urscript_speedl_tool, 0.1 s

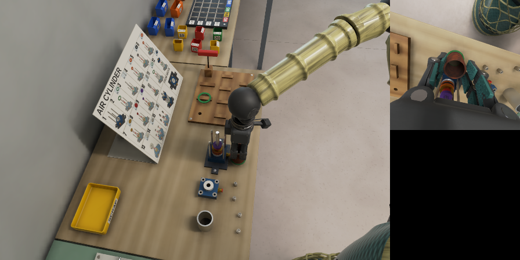R 91 845 497, 0 100 0, -19 0 -98, 45. Base. Camera 921, -5 83 56, 100 7 0

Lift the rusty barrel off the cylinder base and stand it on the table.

speedl(in_tool([0.000, 0.000, 0.000, 0.00, 0.00, 0.00]), a=5)
rq_move(176)
set_base([0.000, 0.000, 0.00])
